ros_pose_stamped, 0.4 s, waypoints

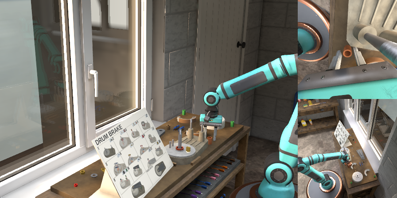R 400 106 763, 0 0 -100, 91 41 0, 38. Base. Camera -383 1784 1564, 54 -78 -31, -82 -57 1
pose: {position: {x: 0.3996, y: 0.1063, z: 0.7629}, orientation: {x: -0.543, y: -0.840, z: -0.001, w: 0.001}}
gripper: {position: 0.0378}
base: {forward: 0.0000, left: 0.0000, turn_left: 0.000}

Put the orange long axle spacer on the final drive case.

pose: {position: {x: 0.3998, y: 0.1064, z: 0.7629}, orientation: {x: -0.541, y: -0.841, z: -0.001, w: -0.001}}
gripper: {position: 0.0000}
